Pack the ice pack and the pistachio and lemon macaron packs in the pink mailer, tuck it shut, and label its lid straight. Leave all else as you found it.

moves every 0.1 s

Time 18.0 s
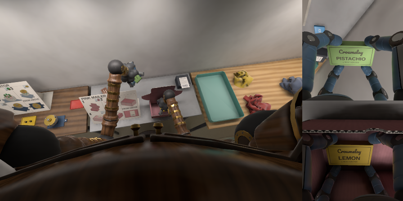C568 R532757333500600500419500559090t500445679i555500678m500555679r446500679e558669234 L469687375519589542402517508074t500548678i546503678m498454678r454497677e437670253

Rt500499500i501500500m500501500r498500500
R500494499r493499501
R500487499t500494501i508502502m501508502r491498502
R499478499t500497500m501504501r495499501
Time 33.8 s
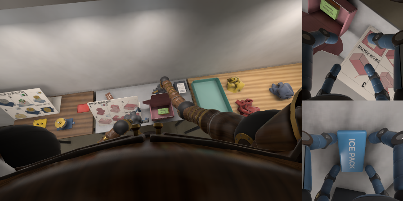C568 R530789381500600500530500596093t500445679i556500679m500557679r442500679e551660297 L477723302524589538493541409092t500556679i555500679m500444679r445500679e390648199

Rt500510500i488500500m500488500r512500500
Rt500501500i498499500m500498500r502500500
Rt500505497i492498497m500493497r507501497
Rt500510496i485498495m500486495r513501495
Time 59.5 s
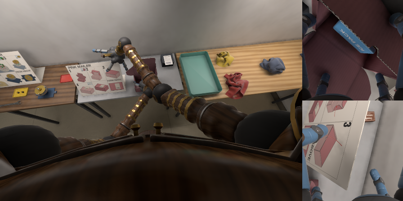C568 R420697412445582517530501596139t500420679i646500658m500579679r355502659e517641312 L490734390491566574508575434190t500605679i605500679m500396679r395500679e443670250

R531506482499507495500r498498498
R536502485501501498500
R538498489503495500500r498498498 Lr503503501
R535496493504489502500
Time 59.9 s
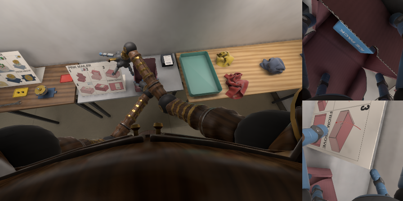C568 R435698405448583520532497595139t500420679i646500658m500579679r358499661e526651303 L490734391491566574508575434190t500605679i605500679m500396679r395500679e443670250

R530495495505485504500r496500496 Li498502501m500499500
R523494496506483504500r495501495
R517495496506483504500r494501494
R511495498505486504500r493501493
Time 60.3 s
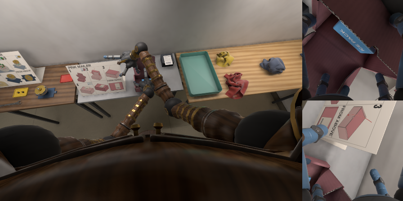C568 R444696403439578514509489599139t500420679i646500658m500579679r360498663e533655300 L489734391491566574508575434191t500605679i605500679m500395679r395500679e443670250

R508497500503489502500r492502492 Lr502503500
R504498501501494501500r491502491
Rr491502490
R498498498499501500500r491502490
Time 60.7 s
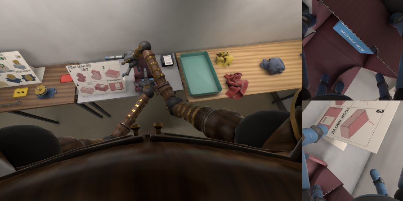C568 R446695403436576510500487599139t500420679i646500658m500579679r358499661e534654302 L489734391491567574508575434191t500605679i605500679m500395679r395500679e443670250

R495495496497504499500r491502490
R489489494496509499500r491501490
R483483495495512499500r490501489
R480475499494513498500r489500487
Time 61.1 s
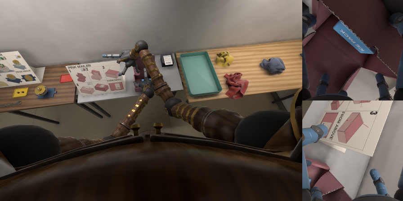C568 R441691401438578513513494599139t500420679i646500658m500579679r353501657e532654301 L489734391491566574508575434191t500605679i605500679m500395679r395500679e443670250

R480469504495512498500r491500489
R484473505497509499500r492500490
R490481504498506500500r500499500
R496490502r502499502 Lr502503501
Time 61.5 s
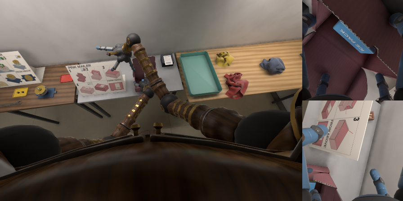C568 R434680404442580517527500596139t500420679i646500658m500579679r349501653e526650304 L490734391491567574508575434191t500605679i605500679m500395679r395500679e443670250

R500496500500500500500r503499503
Rr502500501
hold
Lr503503501
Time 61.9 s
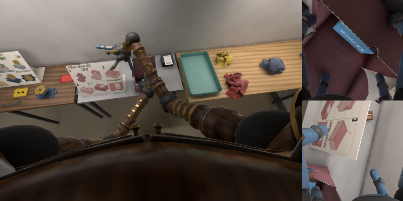C568 R434679404442580517527500596139t500420679i646500658m500579679r357500660e525650305 L489734391491567574508575434191t500605679i605500679m500395679r395500679e443670250

Rr497500498
R501499499r497500497
Rr496500496
Rr498500498
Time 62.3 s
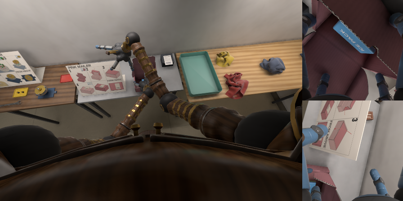C568 R434679404442580517527500596139t500420679i646500658m500579679r355500658e526650305 L489734391491567574508575434191t500605679i605500679m500395679r395500679e443670250

R501499499
hold
Li498503500
R498497501500501500500
R494492507500503499500
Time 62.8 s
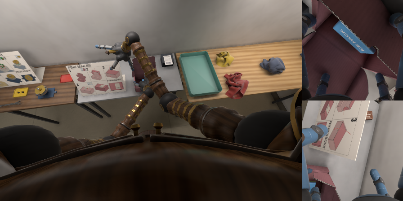C568 R433679405443580518529500596139t500420679i646500658m500579679r354500657e525650305 L489734391491566574508575434191t500605679i605500679m500395679r395500679e443670250

R489485516500505499500 Lr503502501
R484480525500507499500
R486479532500507500500
R495483538500505501500
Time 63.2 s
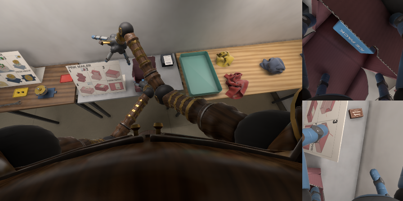C568 R428671418445580522537500593139t500420679i646500658m500579679r354500657e519641313 L490734391491567574508575434191t500605679i605500678m500395679r395500679e443670250

R508488539501503502500 Li498502501
R522492533502501503500
R532496521502500503500 Lr502503501
R540499506501500503500
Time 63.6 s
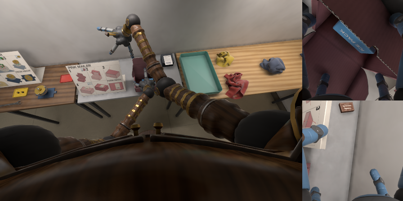C568 R437668430442578524538500592139t500420679i646500658m500579679r354500657e521636321 L489734390491567574508575434191t500605679i605500679m500395679r395500679e443670250

R538500493501501502500
R530499483
R522499476501500501500
R518500474 Lr503503501
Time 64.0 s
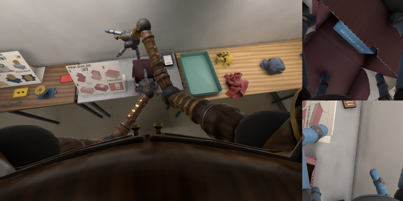C568 R450668422441576526539499592139t500420679i646500658m500579679r355501659e528645313 L489734390491566574508575434191t500605679i604500679m500395679r395500679e443670250

R516503475
R516507476
R517511478
R517514481r493496494
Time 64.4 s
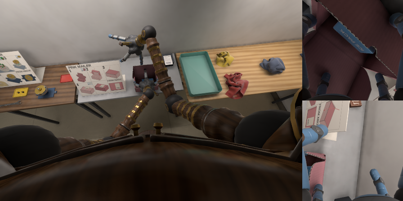C568 R457671413441576527539498592139t500420679i646500658m500579679r362503664e533653304 L490733390491565576508576436188t500605679i604500679m500398679r396500679e442670249

R515516485
R514516489r491495492 Lm500496499
R512515491r490496491 Lm500495499
R508512494r490497491 Li500502500m500495499
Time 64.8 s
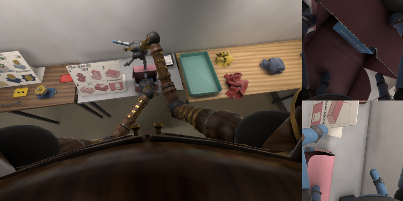C568 R462676409441577526539499592139t500420679i646500658m500579679r357499659e537657299 L489734390491565575508576435189t500605679i604500679m500397679r396500679e442670250

R505508496r492498493 L499501499m500495499
Rr494499495 L499498494r502504500
R501501499r495500495 L501497483m500495498
L504497465499500500500i500502500
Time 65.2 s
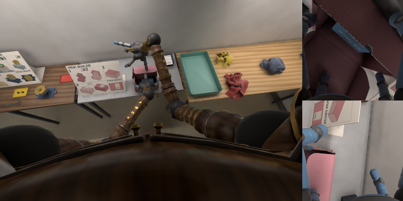C568 R463678408441577525539500592139t500420679i646500658m500579679r349497653e538657297 L490733385491567574508575434193t500605679i604501679m500393678r397502679e441670247

R500501498r499502499 L505497457500501502500m500501500r500502500
R500503496r499502499 L505497461502504507500i500499500r499500500
R500508495r499502499 L505497470504506511500i501498500m500503501r498498500
R501513495r500502500 L503497480505508513500r498497500
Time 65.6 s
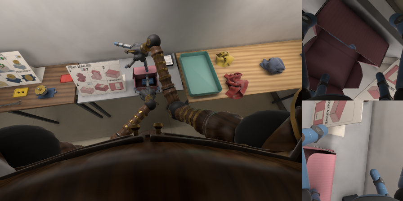C568 R463680408442577525539500592139t500420679i646500658m500579679r350499653e538658297 L491732370489562577494577437191t500605679i605501679m500394679r396502679e433670238

R501517497r501502501 L503497486505508514500
R500519499r501502501 L502497490505508514500
R499519502r501502501 L502497490505508514500
R499519506 L502496490505508514500
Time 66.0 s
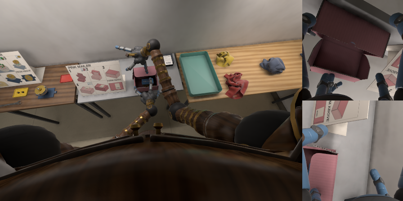C568 R463688408442577525539500592139t500420679i646500658m500579679r351500655e539659295 L492730366487553583469578445191t500605679i605500679m500395679r395500679e430670235

R499516508r501501501 L501496491505508514500e492499499
R499512507 L501497492506508514500
R499504503r502500501 L501497492507507514500
R501494496 L500496493508506513500
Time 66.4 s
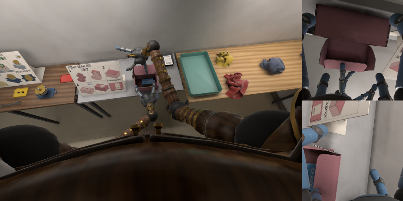C568 R463691410442577525539500592139t500420679i646500658m500579679r353501656e538658296 L492728362486542590447573457191t500605679i605500679m500395679r395500679e427669234

R501482493 L501496495510506512500
R500470497r503500502 L501495497511506511500
R498461503500497501500r503500502 L500495499513504510500
R497456507500492502500r502500501e490486524 L499496503515502507500
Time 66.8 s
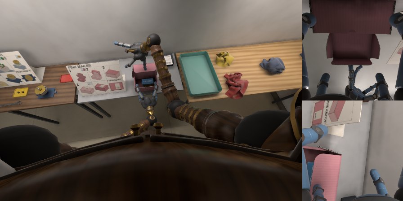C568 R463678410440577524536500593139t500420679i646500658m500579679r362500664e538657299 L492725363488523597432569475191t500605679i605500679m500395679r395500679e426669234

R497461513501488503500r497500497e490481530 L499496507516501504500
R496477519501484504500r493500494 L499495508517500503500
R496496524500483504500r493500495 L500496510516500502500
R496516525500484504500 L499496514514500502500
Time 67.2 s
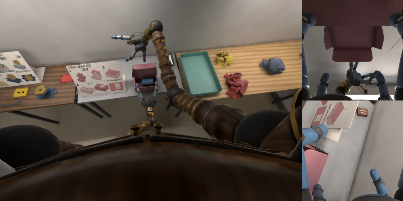C568 R460672419432573509513500599139t500420679i646500658m500579679r359500662e535648313 L492723367488498599430571493191t500605679i605500679m500395679r395500679e432670239

R497530518500487503500r495500496 L498497514510500501500
R500536506499492502500r495500496 L499499511505500500500
R501535495498496501500 L499499506
R502532488499498501500 L499498501
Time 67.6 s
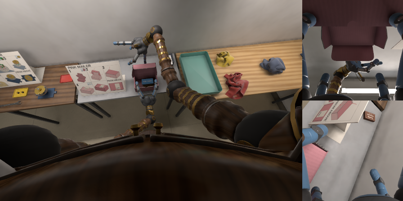C568 R460687420430571498501503600139t500420679i646500658m500579679r355500658e535642320 L491722371488491599429571498191t500605679i605500679m500395679r395500679e436670242

R503524483500499500500
R504513479
R503504479500500500500
R502502482
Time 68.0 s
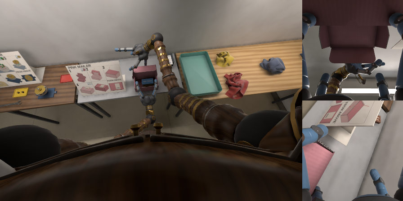C568 R461693412430571498500503600139t500420679i646500658m500579679r356501659e537648313 L491722371488491599429571497191t500605679i605500679m500395679r395500679e436670243

R501501488r498499498
R500501494r498498497 L500500500
Rr497497497 Li499500500
Lt500499500
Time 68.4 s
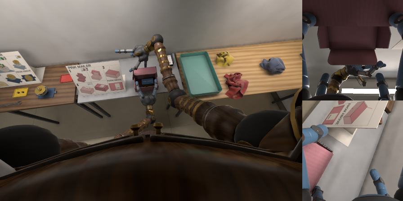C568 R461693410430571498500503600139t500420679i646500658m500579679r356501660e537650311 L491722372488491599429571497191t500605679i605500679m500395679r395500679e436670243

R500499498r496497496
R500498501 L498500499499500500500
R499497506498501501500r496497495 L492503497497501498500
R498497508r495497494 L485508496494501496500
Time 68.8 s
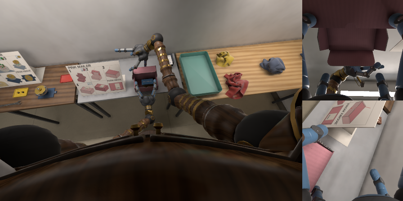C568 R461693412429571497500504600139t500420679i646500658m500579679r356500660e537648313 L488724371488496599431572495190t500604679i605500679m500395679r395500679e434670241

R499498504499501501500 L477513495491500495500i500501500
Rr495499494 L476514498488500495500
Rr495500493 L479514503485501495500
Rr494500493 L484512508484501496500
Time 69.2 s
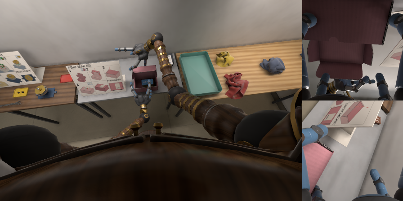C568 R461692413429570497500504600139t500420679i646500658m500579679r356499659e537647314 L479731372489517598436575480190t500604679i605501679m500395679r395500679e427669235

Rr494500492 L489510511483501497500
Rr494500492 L493507513483502497500i500499500
Rr493500491 L496504513483502497500
Rr492501490 L501502513484501498500
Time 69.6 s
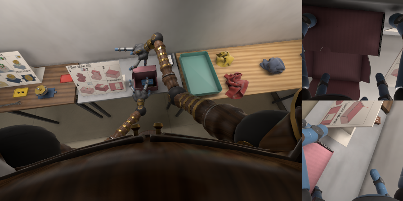C568 R461692413429570497500505600139t500420679i646500658m500579679r355499658e537647314 L476735378492541591439570463190t500604679i605500679m500395679r395500679e426669233

Rr492501489 L505501512487501499500
Rr494500492 L510500509491501499500
Rr494500491 L514501505496500500500
Rr494499491 L514500503499500501500
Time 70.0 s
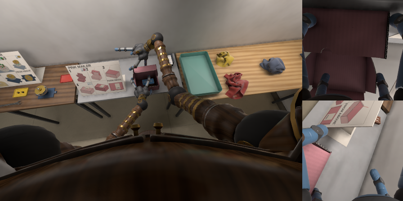C568 R461693413429570497500504600139t500420679i646500658m500579679r351501655e537647314 L481736381493551586439566456190t500605679i605500679m500395679r395500679e430670237

R500499499r493499490 L511500502
R500499496r493499489 L507499500502500501500
R501501490r493499490 L504499498504499501500
R502503485r494499490 L501499496507499500500
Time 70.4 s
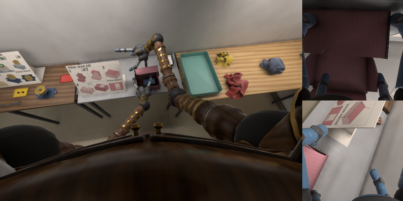C568 R461693411429570497500504600139t500420679i646500658m500579679r347501651e537649312 L483736381492548587438566458191t500605678i605500679m500395679r395500679e432670238

R502504485r495499491 L501498495509499501500t500499501
R502506487r495498492 L501498494510499501500
R502506489r495498492 L501499493510499501500
R501506491r496497492 L501499493511499501500
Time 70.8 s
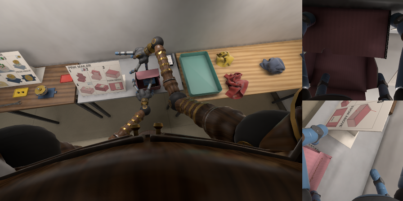C568 R462695406430571497499503600139t500420679i646500658m500579679r347502650e538652308 L483735379491535593437571467191t500605679i607501678m500395679r395500679e431670237

R501503494r496496493 L501499494510499502500i497499501
Rr496496493 L502500494511499502500
R501502498r496496493 L502500492515498502500i496499502
Rr496496493 L503500490518498503500i496499502
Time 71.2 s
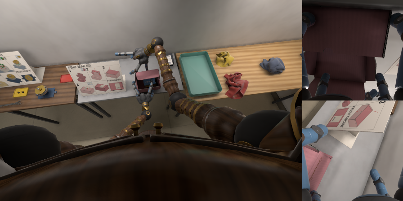C568 R462695406430571497498503600139t500420679i646500658m500579679r347502650e538652307 L484735375489517598435574480190t500605679i607500678m500395679r395500679e432670238

Rr496495493 L503500490519498503500
Rr496495493 L505497491518498503500i495499502
Rr496495493 L508491493515498503500t500499500
Rr496496493 L510483496511498503500
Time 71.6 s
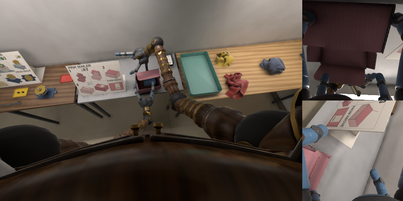C568 R462695406430571497498503600139t500420679i646500658m500579679r347500650e538652307 L487732371489494599431573497191t500605679i608502678m500395679r395500679e437670243

Rr496496493 L511475500506499503500i492497502
Rr497497493 L511474503502499502500
Rr497497493 L508478503501498501500t500498500i490497502
Rr497497494 L505484504499498501500
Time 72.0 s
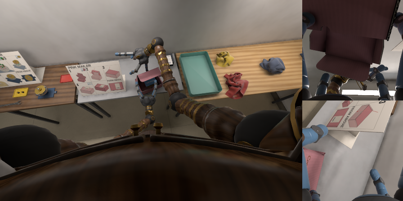C568 R462695406430571497499503600139t500420679i646500658m500579679r347499651e538652307 L491723371489493599429570497192t500606678i607499678m500395679r395500679e436670242

R500501497r497497493 L501491507494498500500
R501501497r496498493 L498494509490499498500t500497501i491499503
R501502496r496498493 L498495509490499498500i491500503
R501503495r496498493 L498496507493499499500t500497501
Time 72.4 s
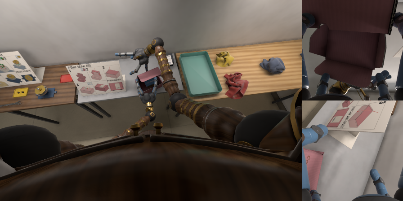C568 R462695405429571497498503600139t500420679i646500658m500579679r348501651e539653307 L491722374489509599430570486192t500606678i606499678m500395679r395500679e433670239

Rr496497492 L499497504497499499500i490500503
Rr495496492 Lt500496501i490501503
Rr495496492
Rr495495491
R501501498r495495491 L498498502501500500500i489501503
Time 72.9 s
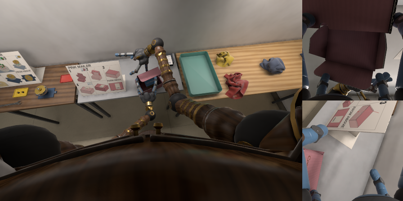C568 R462696405430571497498502600139t500420679i646500658m500579679r348501652e539653306 L491722375489511599430570484191t500606678i606499678m500395679r395500679e432670238

R501501500498505501500r494495491 L497498503501501500500t500496502i489501504
R501502503498507501500r495496491 L495498504502502500500t500495502
R502502506497508501500r495496491 L493498506502505500500i489502504
R503501509497510501500r495496492 L491498508502506500500i488502503
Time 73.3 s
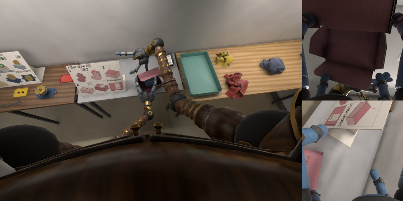C568 R462696408429571500503502600139t500420679i646500658m500579679r347500651e538653306 L490722376494512599430570488191t500605679i606499679m500395679r395500679e430670237

R503501510498511501500r495495492 L491497509502507500500
R503502510498512501500r495495492 L490497509502508500500
R504502510497512501500r495495492 L490498508502508500500i487503503
R505502509497512501500r496495492 L491497508502508500500
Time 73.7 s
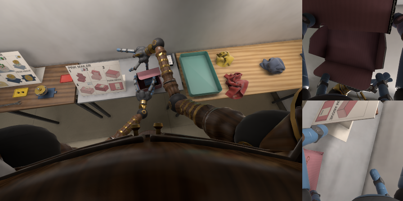C568 R463696414430571509516503599139t500420679i646500658m500579679r347500651e538653306 L487722379507512599429570496190t500605679i606499679m500395679r395500679e425669234

R505501509498512501500r495496492 L492497509502508500500
R504501508498511501500r496496492 L492498509502507500500t500495501i486503504
R503501507498510501500r496496492 L492498508502506500500
R503501505498509501500r496495492 L494497507502504500500
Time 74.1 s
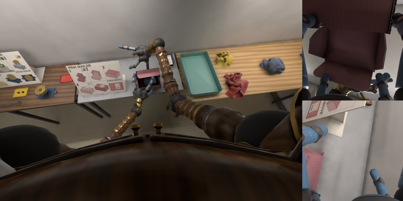C568 R465696419432571518527502596139t500420679i646500658m500579679r347500651e538653305 L485722381519512597429570505190t500605679i606499679m500395679r395500679e421668233

R502501502498507502500r496495492 L496497506502502500500
R501501501r495495492 L497497504502501500500i486504504
R501501500497504501500r495495492
R500499502r496496492 Li486505504
